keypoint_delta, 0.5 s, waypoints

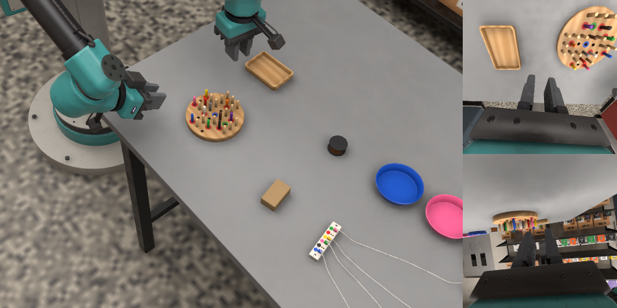R -114 917 783, 67 58 47, -57 0 82, 20. L 61 877 891, -1 100 -1, -83 -1 -56, 20. Camera 990, 4 82 57, 100 -5 0

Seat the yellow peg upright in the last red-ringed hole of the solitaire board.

R500500500 L547500554496500498503500503
